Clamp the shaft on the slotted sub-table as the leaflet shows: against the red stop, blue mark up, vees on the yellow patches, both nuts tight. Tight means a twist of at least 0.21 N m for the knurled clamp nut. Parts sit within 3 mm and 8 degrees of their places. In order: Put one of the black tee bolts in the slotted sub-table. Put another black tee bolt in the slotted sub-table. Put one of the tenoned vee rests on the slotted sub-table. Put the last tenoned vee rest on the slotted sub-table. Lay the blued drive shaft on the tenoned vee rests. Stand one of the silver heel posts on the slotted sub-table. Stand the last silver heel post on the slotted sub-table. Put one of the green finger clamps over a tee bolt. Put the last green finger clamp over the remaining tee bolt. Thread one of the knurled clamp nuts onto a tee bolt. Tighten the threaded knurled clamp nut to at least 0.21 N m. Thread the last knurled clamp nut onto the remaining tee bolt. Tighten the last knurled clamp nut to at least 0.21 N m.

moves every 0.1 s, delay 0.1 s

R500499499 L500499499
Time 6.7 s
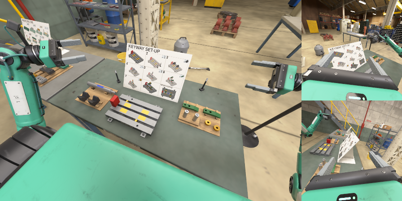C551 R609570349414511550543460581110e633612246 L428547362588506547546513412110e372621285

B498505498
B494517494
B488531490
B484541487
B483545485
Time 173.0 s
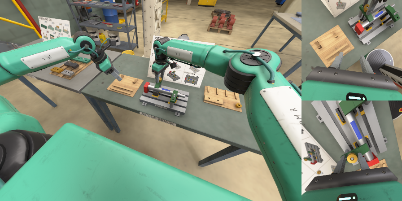C551 R513612388499600499435499424041e567542313 L454591373539590519541501409055e356550310

R500499498501466500500
R500499498500451500500
R500499498500447499500
R501499498500446499500
R501499498500447500500
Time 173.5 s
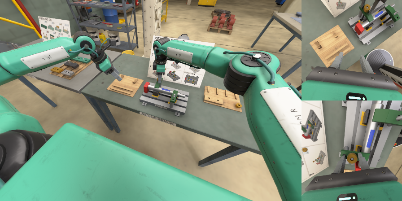C551 R513612388500600500505500400041e568543313 L454591373539590519541501409055e356550310

R501499499500447500500
R500499498500447500500
R499499498500446500500
R501499498500446500500
R501499498500446500500
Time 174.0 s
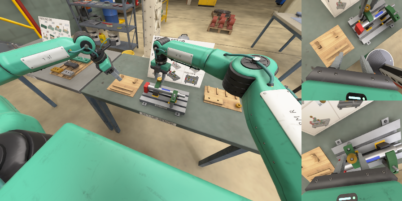C551 R513613388499600500593501462041e569546313 L454591373539590519541501409055e356550310

R501499499500447500500
R500498499500447500500
R500499498500446500500
R500499498500446500500
R501499498500446500500
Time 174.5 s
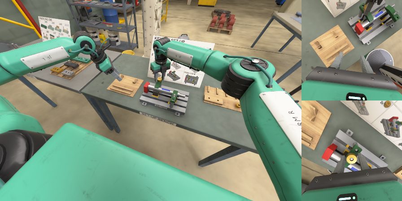C551 R513613388499600500586501551041e569548314 L454591373539590519541501409055e356550310

R501499499501447500500
R501499499500447500500
R501499498500446500500
R500499498500446500500
R501498498500446500500
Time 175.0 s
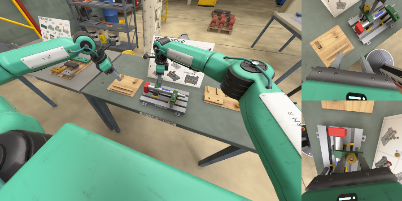C551 R513613388499600500491500600041e569549314 L454591373539590519541501409055e356550310

R501498498500446500500
R501499499500446500500
R500499499500447499500
R500499498500447499500
R500499498500447500500
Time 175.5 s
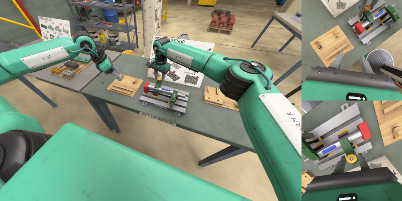C551 R513612388500600500410500544041e569550314 L454591373539590519541501409055e356550310

R501499498500446500500
R501499498500446500500
R501499498500459500500
R501499499500481500500
hold
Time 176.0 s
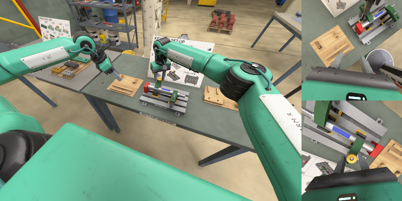C551 R513612388499600500406499467041e570551314 L454591373539590519541501409055e356550310

hold
hold
R501499498500500500460
hold
hold
hold
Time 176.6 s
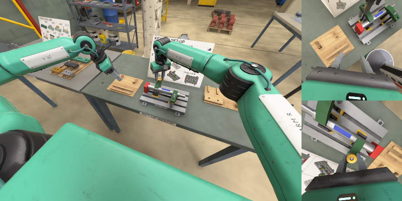C551 R513612388499600500406499466031e570551314 L454591373539590519541501409055e356550310

R501499498500512500500
R501499498500533500500
R501499498500547500500
R500499499500551500500
R500499499500552500500
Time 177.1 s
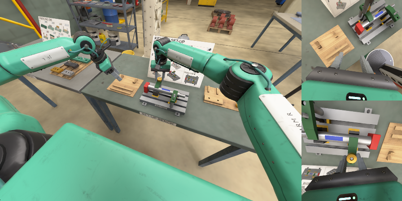C551 R513612388499600500402499519031e570551314 L454591373539590519541501409055e356550310

R500499498501552500500
R501499498501551501500
R501499499501551501500
R500499499501552500500
R500499499501552500500
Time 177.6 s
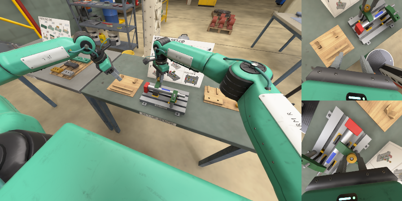C551 R513612388500600499471500596031e569550314 L454591373539590519541501409055e356550310

R501499499501551501500
R501499499501551501500e497497501
R501499499501552500500
R501499499501552500500
R501499499501552500500
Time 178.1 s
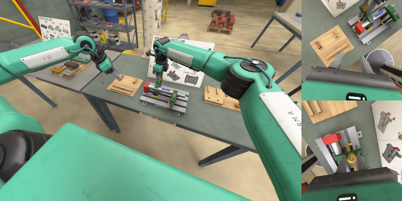C551 R513612388499600499565501576031e569548314 L454591374539590519541501409055e356550310

R501499499501551500500
R501499500501552500500
R501499500500552500500
R501499500500552500500
R501499500501552500500
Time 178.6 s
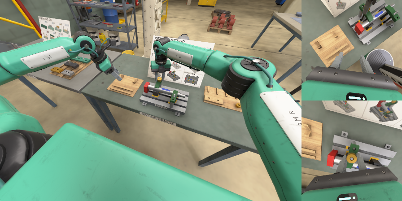C551 R513612388499600499599501489031e569547314 L454591374539590519541501409055e356550310

R502499500501541500500
R501499499500520499500
R501499498
R501499498500501500500
hold
R501499498500511500500
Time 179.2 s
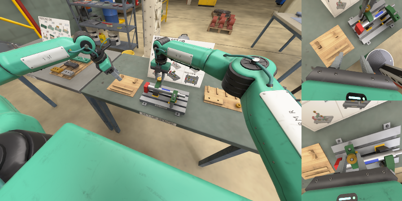C551 R513612388499600500588500453031e569547313 L454591373539590519541501409055e356550310

R501499498500531500500
R501499498501544500500
R500499498501548500500
R500499498500538500500
R500499498500519501500
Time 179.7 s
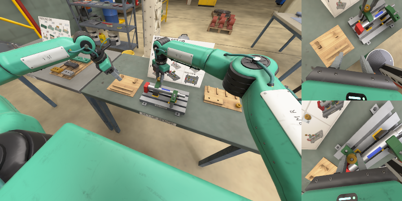C551 R513612388500600500549500413031e569546313 L454591373539590519541501409055e356550310

hold
R501499499500501500500
hold
hold
R501499499500518500500
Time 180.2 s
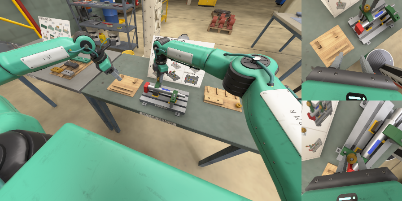C551 R513612388499600500535500406031e569545314 L454591373539590519541501409055e356550310

R501499499500535500500
R500499499501540500500
R500498499501540500500
R500498499500541501500
R500498500501539501500
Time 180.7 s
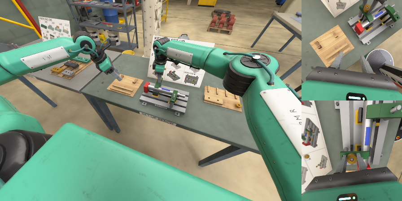C551 R513612388500600500472500404032e568544313 L454591374539590519541501409055e356550310

R501498500500524500500
R501498500500508500500
hold
R502499499501501500500
hold
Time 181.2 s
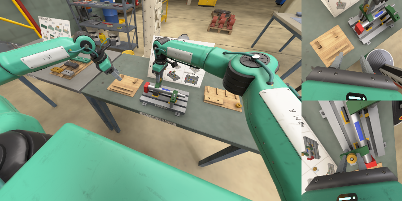C551 R513612388499600499446499416031e568544313 L454591374539590519541501409055e356550310

hold
R501499499501501500512
hold
hold
hold
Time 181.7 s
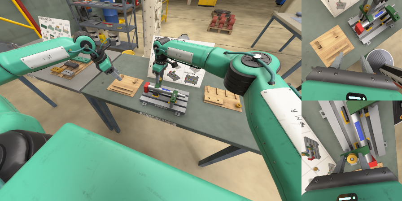C551 R513612388499600500445500416043e568544313 L454591373539590519541501409055e356550310

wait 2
R502493498
R503487498500499500517
R509484496500496500500
R516485494500492500500
R525490492500487500500
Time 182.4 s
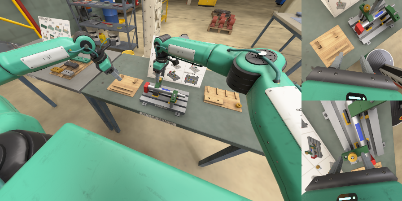C551 R516607387499600500449500414060e573540312 L454591373539590519541501409055e356550310

R530497490500483500500e526494495
R533501489500482500500
R533502489499482500500
R533503489499482500500
R533503489500481500500
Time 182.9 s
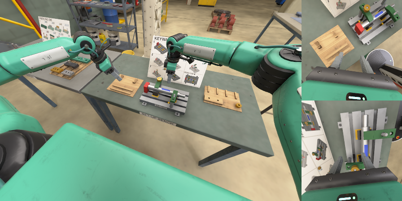C551 R530607383499600500475500403060e586538309 L454591373539590519541501409055e356550310

R533502489500481500500
R533502489500482500500
R533503489500482500500
R533503489500481500500
R533503489500481500500
